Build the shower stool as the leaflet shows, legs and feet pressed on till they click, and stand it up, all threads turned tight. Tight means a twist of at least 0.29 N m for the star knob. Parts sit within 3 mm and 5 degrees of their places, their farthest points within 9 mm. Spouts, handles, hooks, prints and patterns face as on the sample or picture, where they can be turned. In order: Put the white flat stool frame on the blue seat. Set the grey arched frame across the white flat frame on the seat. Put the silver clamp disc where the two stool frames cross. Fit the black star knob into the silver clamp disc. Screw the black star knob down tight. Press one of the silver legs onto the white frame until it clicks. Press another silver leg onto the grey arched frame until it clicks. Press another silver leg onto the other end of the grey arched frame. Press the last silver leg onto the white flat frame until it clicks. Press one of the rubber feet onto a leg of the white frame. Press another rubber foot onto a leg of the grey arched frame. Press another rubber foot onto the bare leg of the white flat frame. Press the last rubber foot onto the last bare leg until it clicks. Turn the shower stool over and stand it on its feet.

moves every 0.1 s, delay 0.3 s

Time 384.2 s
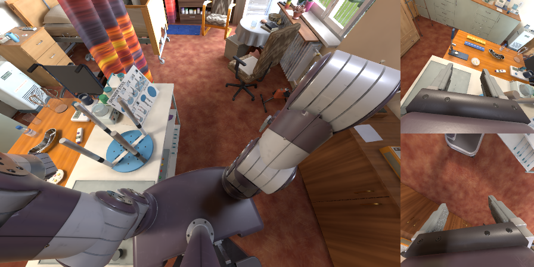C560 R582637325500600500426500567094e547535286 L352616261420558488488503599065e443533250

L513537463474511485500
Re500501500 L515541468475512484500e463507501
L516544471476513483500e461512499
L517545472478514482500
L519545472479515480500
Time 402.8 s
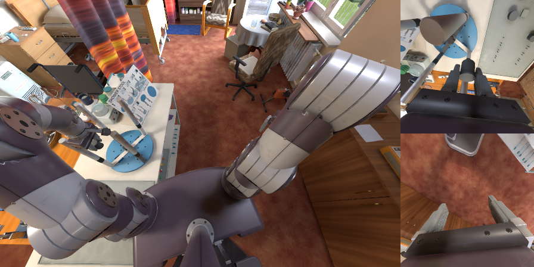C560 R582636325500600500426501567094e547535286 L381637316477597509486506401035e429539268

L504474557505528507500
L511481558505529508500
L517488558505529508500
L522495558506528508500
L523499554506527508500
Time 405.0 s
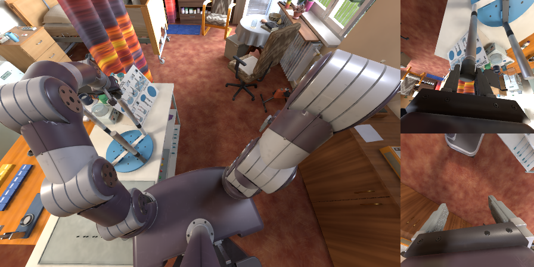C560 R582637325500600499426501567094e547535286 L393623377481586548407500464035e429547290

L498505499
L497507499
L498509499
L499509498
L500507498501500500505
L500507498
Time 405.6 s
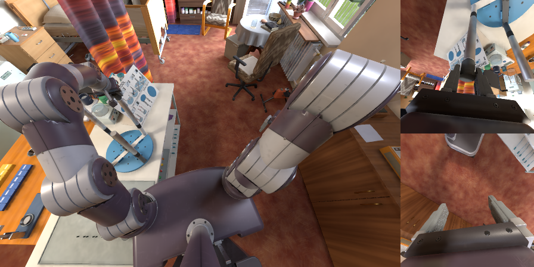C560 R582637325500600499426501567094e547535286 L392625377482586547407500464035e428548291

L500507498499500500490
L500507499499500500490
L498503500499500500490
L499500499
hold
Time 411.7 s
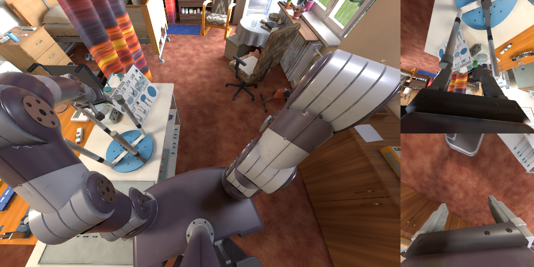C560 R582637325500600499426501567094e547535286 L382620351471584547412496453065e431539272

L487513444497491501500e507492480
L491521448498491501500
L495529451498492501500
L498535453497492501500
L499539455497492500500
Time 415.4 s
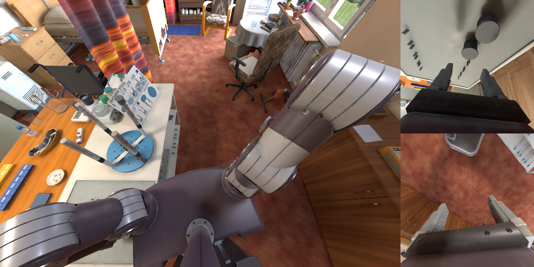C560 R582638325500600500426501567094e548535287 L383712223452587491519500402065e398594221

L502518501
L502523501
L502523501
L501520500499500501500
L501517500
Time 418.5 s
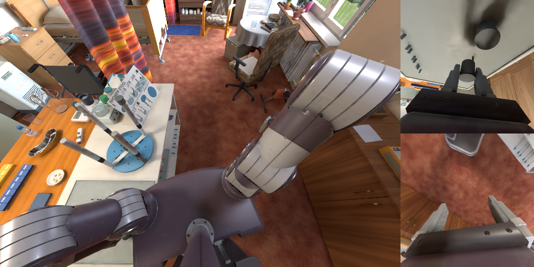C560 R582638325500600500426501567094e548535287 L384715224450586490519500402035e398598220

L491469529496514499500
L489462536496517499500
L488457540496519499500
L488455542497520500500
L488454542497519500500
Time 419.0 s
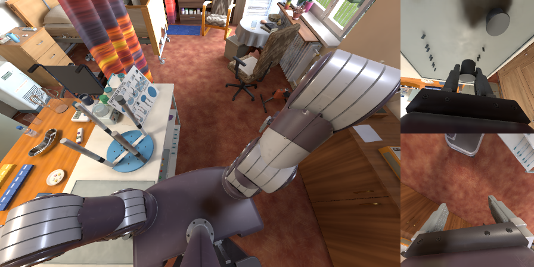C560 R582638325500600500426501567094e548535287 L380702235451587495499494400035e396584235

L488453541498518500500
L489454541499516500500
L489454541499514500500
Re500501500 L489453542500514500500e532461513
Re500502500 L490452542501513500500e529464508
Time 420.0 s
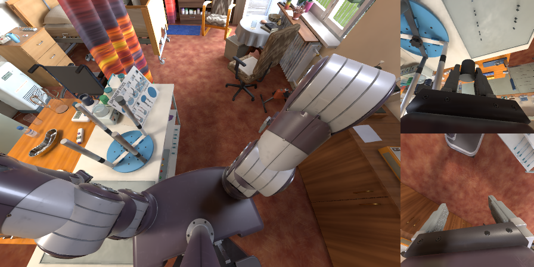C560 R582639325500600499426501567094e547536286 L369655277454587516449489415035e421543257

L492457538502506500500
L491459540502505499500
L489465545502506499500
L486474549502507499500
L484484553502506499500
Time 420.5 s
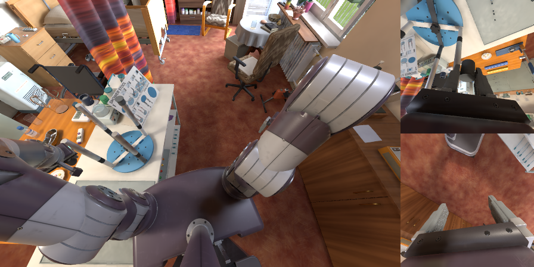C560 R582639325500600500426501567094e547536286 L364632297457587525438492422035e433535256

L482492556502506499500
L481497558502506499500
L481499558503505499500
L481500557503504500500
L480500556503503500500
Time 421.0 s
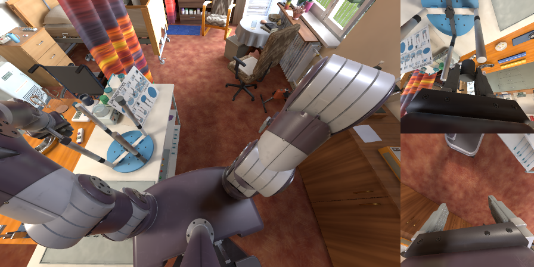C560 R582639325500600500426500567094e547536286 L355622328463588531429495430035e422539269

L479500556502502499500
L480502555502502499500
L483504545
L487505532502501500500
L492504518
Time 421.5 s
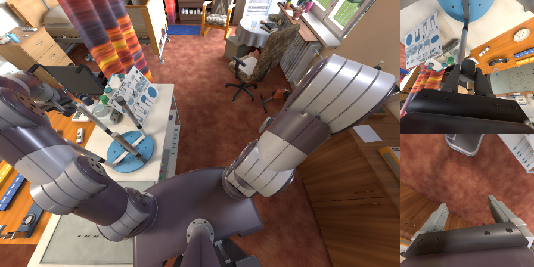C560 R582639325500600500426500567094e547536286 L345622355467588535426499433035e411549285

L497504507
L499502502
hold
hold
hold
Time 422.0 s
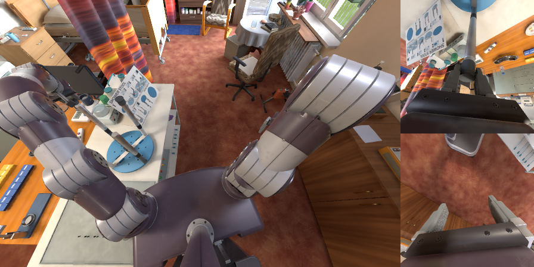C560 R582639324500600500426501567094e547536286 L341625368468587537425500434035e404562296

hold
hold
L501498497
hold
hold
hold
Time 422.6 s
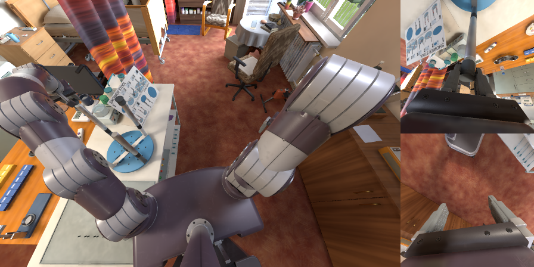C560 R582639325500600499426501567094e547536286 L340625368468587537425500434035e404562295

L500501499501500501500
L500502498502500502500
L500504498503500502500
L501505498503500502500
L501507498502500502500
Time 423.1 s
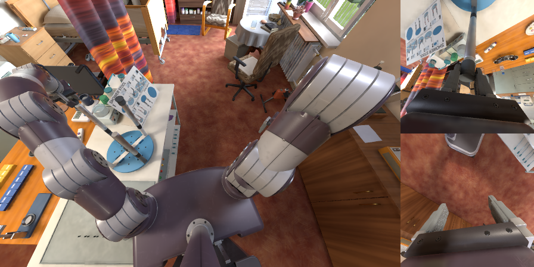C560 R582639325500600499426501567094e547536286 L340626368467587537425500434035e404562295

L500507499
L500507499501500501505
L500506499
L501505498
L501505498499500499490
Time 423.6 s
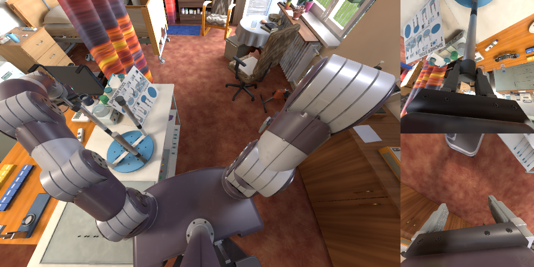C560 R582639325500600499426501567094e547536286 L340630368464584541425500434037e405561294

hold
hold
hold
hold
hold
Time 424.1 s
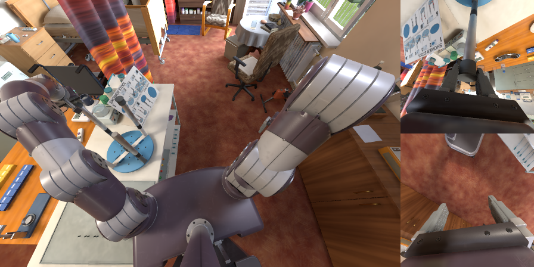C560 R582639325500600499426501567094e547536286 L340631368464584541425500434040e405561294

hold
Re497506497 L501501499e501507500
L501504499
L501506498
L501506498500500500514
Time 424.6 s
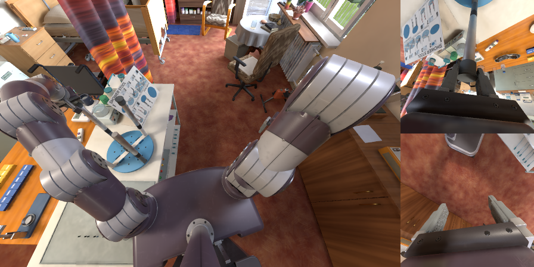C560 R582639324500600499426501567094e547536286 L340631368464584541425500434041e405561294

L501506498
hold
L501499499
hold
L500495500
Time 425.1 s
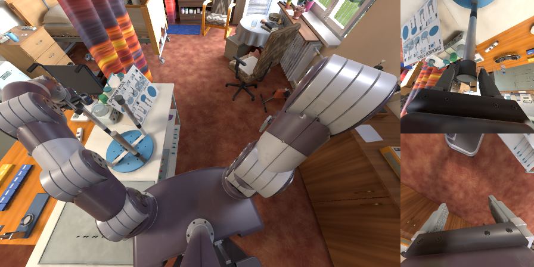C560 R582637325500600499426501567094e547536285 L340633367464584541425500434055e405562295

L500490499
L501483499
L501478499
L500479499
L499483500
L500488501
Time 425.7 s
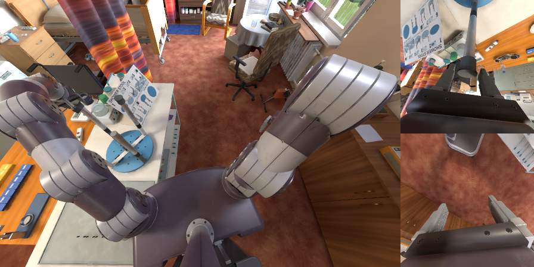C560 R582637325500600499426501567094e547536285 L340628368464584541425500434055e406560294

L500492501500500500460
L500496500500500500460
L500500499500500500460
L500502498
L500504498
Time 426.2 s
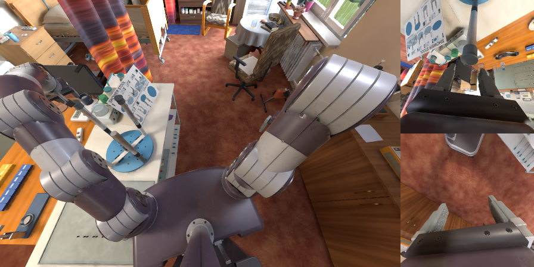C560 R582637325500600499426501567094e547536285 L340621368464584541425500434040e406559294

L501506499
L501508499
L501510499
L500512499
L500513499
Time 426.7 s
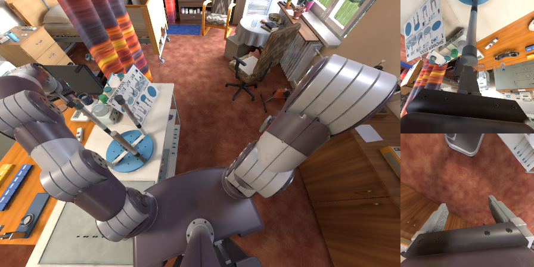C560 R582637325500600499426501567094e547536285 L340623368464584541425500434000e405560294

L501518498
L500523499
L499528500
R497499502 L499531500
L499533499
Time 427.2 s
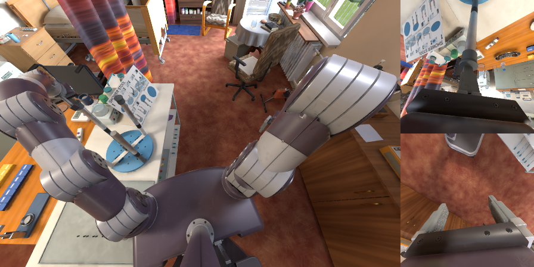C560 R582637325500600500426500567094e546536286 L339626369463582542425500434000e404561295

hold
L495504504500500499510
R496499503 L495504504499500499505
hold
hold
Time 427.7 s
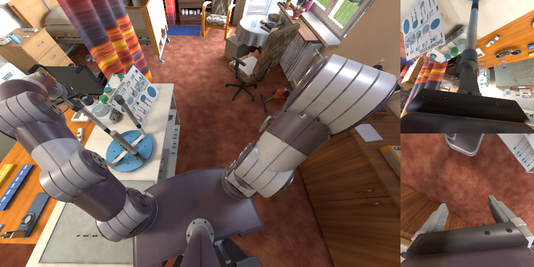C560 R582637325500600500426500567094e545536287 L338626370461581544425500434000e403560295

L500504499500500500500
hold
L499502499
hold
L500501499
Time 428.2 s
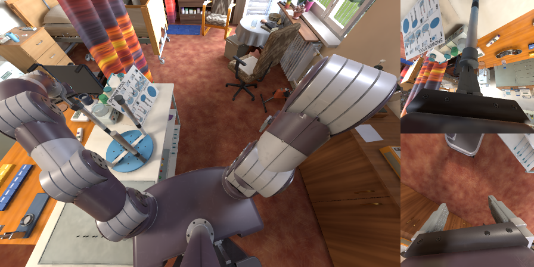C560 R582637325500600500426500567094e546536286 L338626370461581544425500434000e405560294

L500498499
L500495499
L500487499
L501477499
L501468498
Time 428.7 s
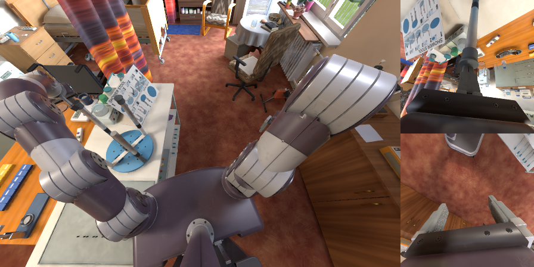C560 R583637325500600499426501567094e547536285 L339626369461581544425500434000e405560294

L501461498
L501461499
L501465499
L500474499
L500481499
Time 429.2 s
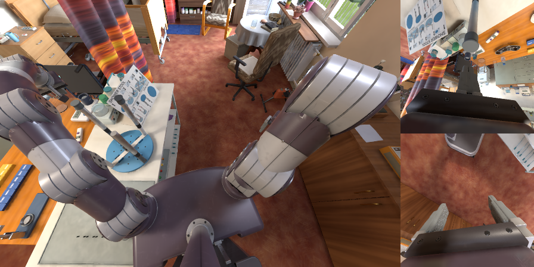C560 R583637325500600499426501567094e547536285 L339610369461581544425500434000e407557292

L500490499
hold
hold
hold
B500499504
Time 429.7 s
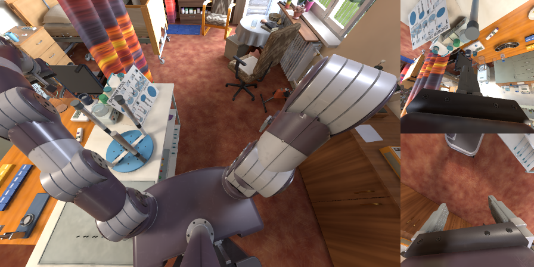C560 R583637325500600499426501567094e547536285 L339600369461581544425500434000e407556292

B501497514
B502495527
B504492540
B505490552
B505489560
B506487567
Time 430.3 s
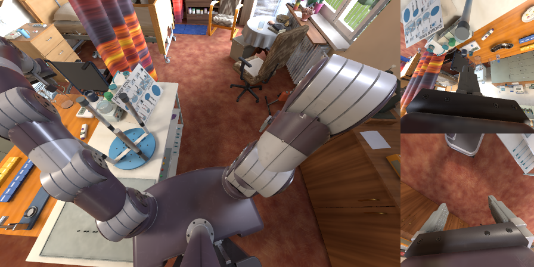C560 R583637325500600500426501567094e547536286 L339600369461581544425500434000e407556292

B506486572
B506486574
B506487572
B507487570
B506487564
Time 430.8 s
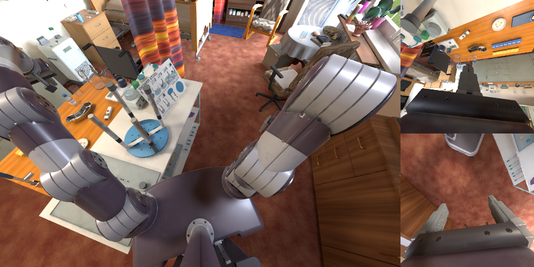C560 R583637325500600499426501567094e547536283 L338600369461581544425500434000e408556294

B505489554
B504492544
L501498498 B503494531
R499499498 B501496518
hold
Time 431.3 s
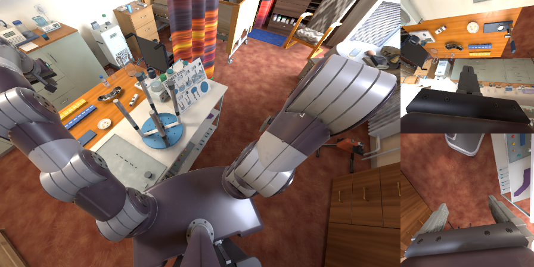C560 R582637325500600499426501567094e546536285 L338600369461581544425500434000e407556292

hold
hold
hold
hold
L504503496500500500540
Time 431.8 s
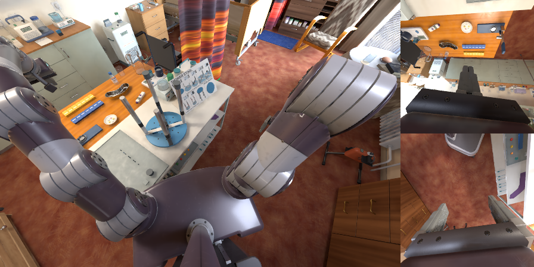C560 R582637325500600499426501567094e547536285 L339600369461581544425500434000e407556292

L509509492500500500540
L515518486500501500540
L521527481499501499535
L526534477
L530539475499501499500
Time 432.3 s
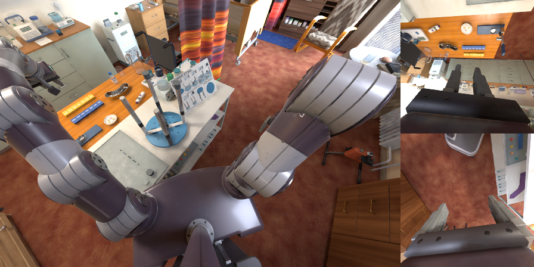C560 R583637325500600499426501567094e547536285 L342605366461581544424500435040e410552289

L531541474499502499500
L532543473
L532543473498501499500
L532543472498502498500
L532543472
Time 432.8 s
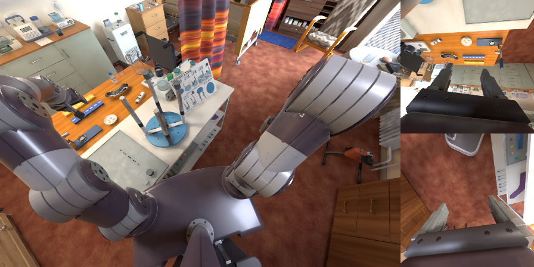C560 R582637325500600499426501567094e547536285 L358626354463582544423500436065e418546281

L532543473499502499500
L532543474498503499500
L532543474
L531542474499502499500
L531542474499503499500
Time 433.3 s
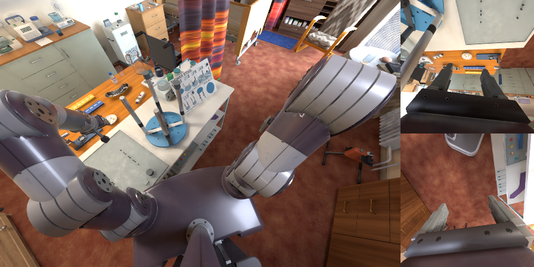C560 R582637325500600499426501567094e546536285 L375650339466584543421499439065e421547280

L532543474499503498500e494519515
L532543474499504498500e492524519
L531543473499504499500
L531543473499504499500
L532543474499504499500
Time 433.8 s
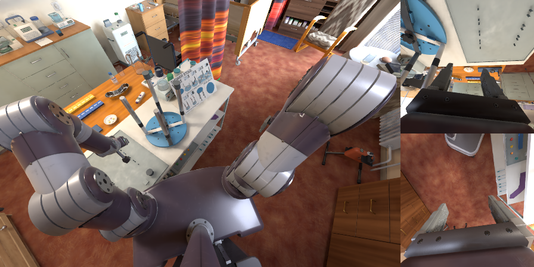C560 R582637325500600500426501567094e546536285 L392674325470585543418500443065e419557287

L532543474499505499500
L529542476499505499500
L526540478499505499500
L519533483
L513525489500502500500
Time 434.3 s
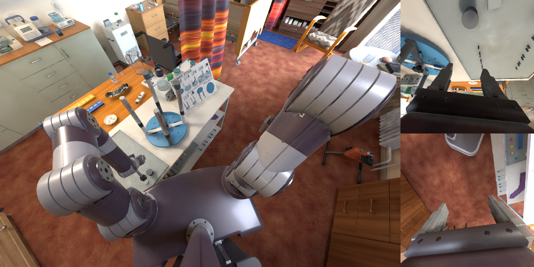C560 R582637325500600500426501567094e546536285 L408696312474586544414500450065e417575296

L507516494
L502508498500501499500
L500503499
hold
hold
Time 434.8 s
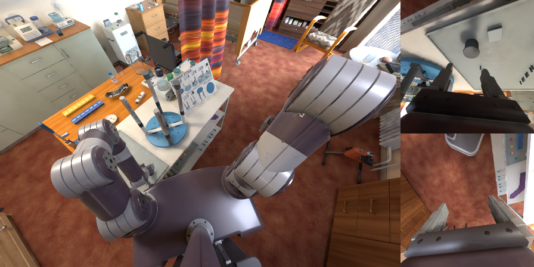C560 R582637325500600499426501567094e546536285 L416710306477587545411500454065e418595301

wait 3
L499500500
hold
L500500500
hold
L500499500
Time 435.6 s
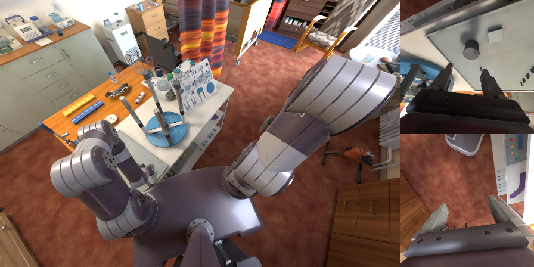C560 R582637325500600499426501567094e546536285 L416711306477587545411500454065e417596301

L500500499
L500504499
L500510498
L499517497
L499523496500500501500
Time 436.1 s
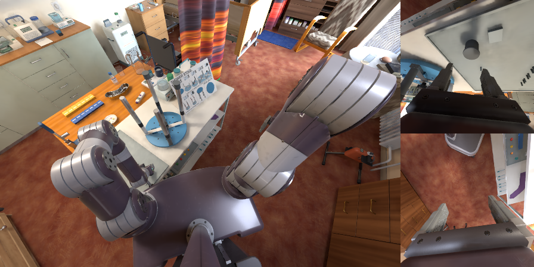C560 R582637325500600499426501567094e546536285 L416711306477587545411500454065e418596301

L499523497
L500520498
L500516499
L500512499
L500507499
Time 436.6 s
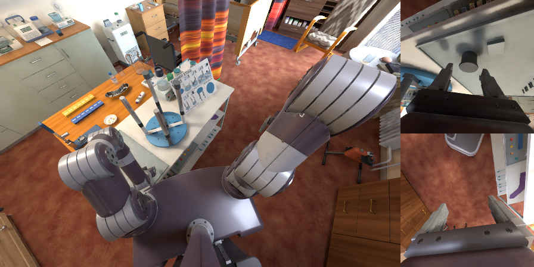C560 R582637325500600499426501567094e547536285 L415722305477586545411500454065e417607302

hold
L500500499
L500500499500500500468
hold
L500499500
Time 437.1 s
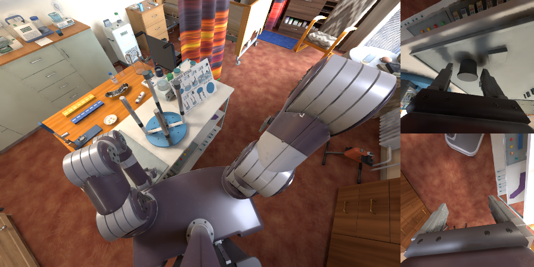C560 R582637325500600499426501567094e546536285 L416727305477586544411500454065e417612302

hold
hold
L500500499500500500494
L500499499
L500495499
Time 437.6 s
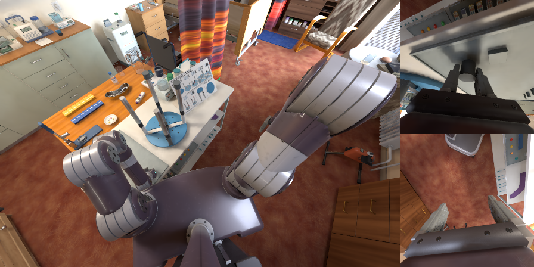C560 R582637325500600499426501567094e546536285 L416727305477586544411499454036e417612302

L500489499
L500482499
L500477500500500500509
L500477500
L500481499
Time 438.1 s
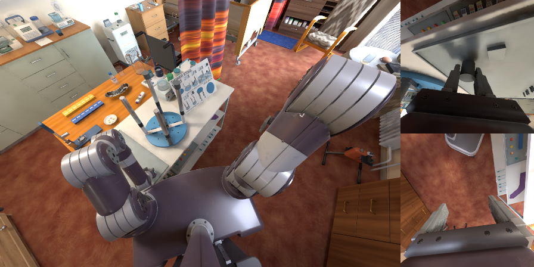C560 R582637325500600499426501567094e547536285 L416723305477587544411499454034e417610302

L500489499500500500507
L500495500
hold
hold
hold
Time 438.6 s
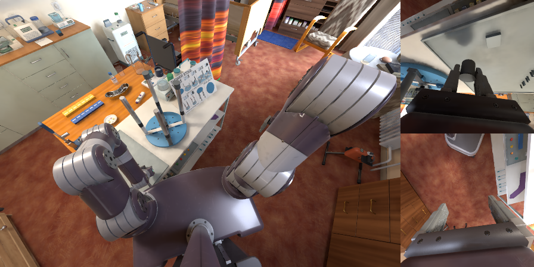C560 R582637325500600499426501567094e546536285 L416714305477587544411499454035e417600301

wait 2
L499493503
L498485508
L497474515500501499500
L495464521501502499500
L494454526
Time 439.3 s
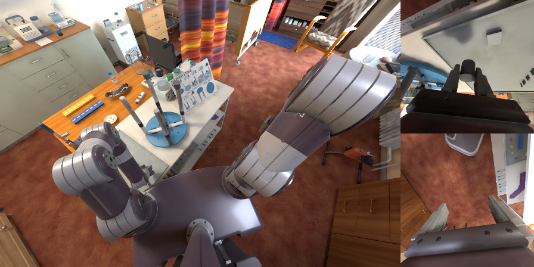C560 R582637325500600499426501567094e547536285 L415711307477587544411499454034e418596302

L494448530500502500500
L493446531500502500500
L492445532
L492446532501501499500
L492446532
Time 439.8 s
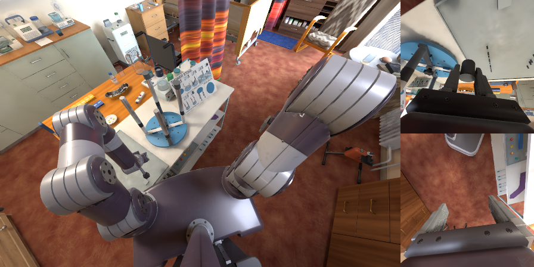C560 R582637325500600499426501567094e546536285 L412687321479587545410500457034e424567296

L492445531
L492446531500500499500
L492447531
L492448530501500499500
L492447531
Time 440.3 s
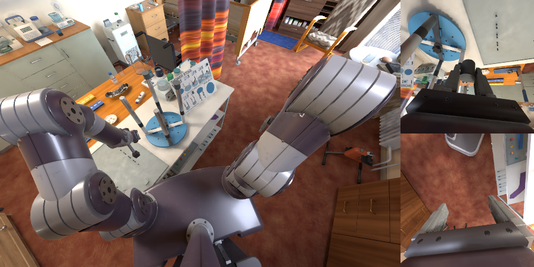C560 R582637325500600499426501567094e546536285 L408660337480586546409502458034e430549284

L492448531
L491452533
L489457537500499500500
L486470541500498501500
L484482544501498502500
